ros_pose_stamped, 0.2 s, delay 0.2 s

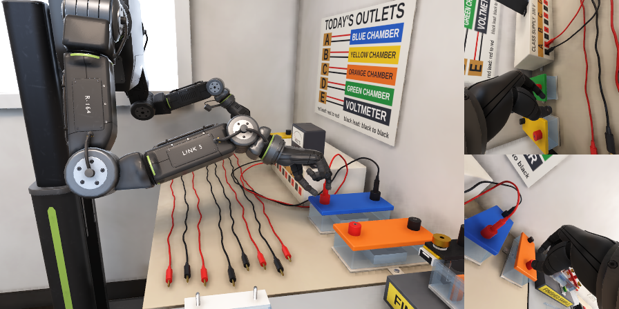R 514 -339 139, 41 -28 -87, 88 -11 46, 9, tips 13 24 104, 13 55 105, 6 37 62, -9 34 55, -18 33 50. L 471 319 116, 26 36 -90, -69 72 9, 9, tips 13 -24 105, 13 -55 105, 6 -37 62, -8 -34 56, -18 -33 50. Base. Camera 234 -935 410, 15 94 -30, 99 -15 0
right_pose: {position: {x: 0.5145, y: -0.3391, z: 0.1389}, orientation: {x: 0.741, y: 0.620, z: 0.072, w: 0.248}}
right_gripper: {position: 0.0088}
right_thumb: {thumb_x: 0.0129, thumb_y: 0.0245, thumb_z: 0.1041}
right_index: {index_x: 0.0126, index_y: 0.0549, index_z: 0.1055}
right_middle: {middle_x: 0.0056, middle_y: 0.0369, middle_z: 0.0623}
right_ring: {ring_x: -0.0086, ring_y: 0.0335, ring_z: 0.0553}
right_little: {little_x: -0.0181, little_y: 0.0325, little_z: 0.0498}
left_pose: {position: {x: 0.4709, y: 0.3191, z: 0.1162}, orientation: {x: -0.356, y: 0.906, z: 0.124, w: 0.191}}
left_gripper: {position: 0.0092}
left_thumb: {thumb_x: 0.0128, thumb_y: -0.0239, thumb_z: 0.1045}
left_index: {index_x: 0.0127, index_y: -0.0549, index_z: 0.1052}
left_middle: {middle_x: 0.0056, middle_y: -0.0367, middle_z: 0.0618}
left_ring: {ring_x: -0.0084, ring_y: -0.0337, ring_z: 0.0555}
left_little: {little_x: -0.0181, little_y: -0.0325, little_z: 0.0502}
base: {forward: 0.0000, left: 0.0000, turn_left: 0.000}

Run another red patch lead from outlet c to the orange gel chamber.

right_pose: {position: {x: 0.4783, y: -0.3419, z: 0.1118}, orientation: {x: 0.723, y: 0.624, z: -0.068, w: 0.290}}
right_gripper: {position: 0.0092}
right_thumb: {thumb_x: 0.0135, thumb_y: 0.0249, thumb_z: 0.1041}
right_index: {index_x: 0.0134, index_y: 0.0550, index_z: 0.1055}
right_middle: {middle_x: 0.0055, middle_y: 0.0369, middle_z: 0.0622}
right_ring: {ring_x: -0.0087, ring_y: 0.0335, ring_z: 0.0554}
right_little: {little_x: -0.0174, little_y: 0.0323, little_z: 0.0496}
left_pose: {position: {x: 0.4602, y: 0.3645, z: 0.1022}, orientation: {x: -0.477, y: 0.822, z: 0.218, w: 0.222}}
left_gripper: {position: 0.0091}
left_thumb: {thumb_x: 0.0127, thumb_y: -0.0241, thumb_z: 0.1045}
left_index: {index_x: 0.0127, index_y: -0.0544, index_z: 0.1051}
left_middle: {middle_x: 0.0055, middle_y: -0.0366, middle_z: 0.0616}
left_little: {little_x: -0.0177, little_y: -0.0330, little_z: 0.0499}
